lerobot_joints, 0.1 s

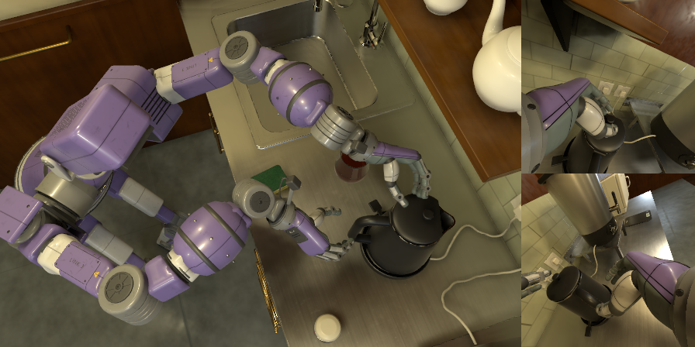R joints 139 9 -90 78 -122 71 -35, 669 115 236, 48 67 -57, 70 -68 -22, 52, tips 15 13 125, 21 80 126, 4 80 125, -12 81 121. L joints -30 145 72 66 71 -50 114, 773 218 303, 65 -49 -58, -60 -80 0, 28, tips 15 -25 124, 21 -68 126, 4 -68 125, -12 -68 122. Torso joints 367. Camera 679 -225 1177, -22 36 -91, 89 46 -3
{"right_j1.pos": 139.0, "right_j2.pos": 8.5, "right_j3.pos": -89.8, "right_j4.pos": 78.2, "right_j5.pos": -121.8, "right_j6.pos": 71.3, "right_j7.pos": -34.5, "right_grip.pos": 54, "right_thumb_x.pos": 15.0, "right_thumb_y.pos": 13.2, "right_thumb_z.pos": 124.5, "right_index_x.pos": 20.7, "right_index_y.pos": 80.1, "right_index_z.pos": 125.6, "right_middle_x.pos": 3.9, "right_middle_y.pos": 80.0, "right_middle_z.pos": 125.2, "right_ring_x.pos": -12.4, "right_ring_y.pos": 81.0, "right_ring_z.pos": 121.4, "left_j1.pos": -29.6, "left_j2.pos": 144.8, "left_j3.pos": 72.4, "left_j4.pos": 66.2, "left_j5.pos": 71.0, "left_j6.pos": -50.4, "left_j7.pos": 113.6, "left_grip.pos": 29, "left_thumb_x.pos": 15.0, "left_thumb_y.pos": -25.2, "left_thumb_z.pos": 124.5, "left_index_x.pos": 20.7, "left_index_y.pos": -67.9, "left_index_z.pos": 125.7, "left_middle_x.pos": 4.2, "left_middle_y.pos": -68.3, "left_middle_z.pos": 125.3, "left_ring_x.pos": -12.3, "left_ring_y.pos": -68.4, "left_ring_z.pos": 121.7, "t1.pos": 367.1}

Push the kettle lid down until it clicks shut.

{"right_j1.pos": 139.0, "right_j2.pos": 8.4, "right_j3.pos": -89.8, "right_j4.pos": 78.0, "right_j5.pos": -121.7, "right_j6.pos": 71.3, "right_j7.pos": -34.6, "right_grip.pos": 54, "right_thumb_x.pos": 15.1, "right_thumb_y.pos": 13.2, "right_thumb_z.pos": 124.1, "right_index_x.pos": 20.8, "right_index_y.pos": 80.3, "right_index_z.pos": 125.5, "right_middle_x.pos": 3.9, "right_middle_y.pos": 79.6, "right_middle_z.pos": 125.5, "right_ring_x.pos": -12.4, "right_ring_y.pos": 80.8, "right_ring_z.pos": 121.4, "left_j1.pos": -34.8, "left_j2.pos": 145.7, "left_j3.pos": 74.4, "left_j4.pos": 57.4, "left_j5.pos": 77.6, "left_j6.pos": -42.8, "left_j7.pos": 100.9, "left_grip.pos": 29, "left_thumb_x.pos": 15.0, "left_thumb_y.pos": -24.7, "left_thumb_z.pos": 124.6, "left_index_x.pos": 20.7, "left_index_y.pos": -67.9, "left_index_z.pos": 125.7, "left_middle_x.pos": 4.2, "left_middle_y.pos": -68.3, "left_middle_z.pos": 124.9, "left_ring_x.pos": -12.3, "left_ring_y.pos": -67.7, "left_ring_z.pos": 121.8, "t1.pos": 367.1}
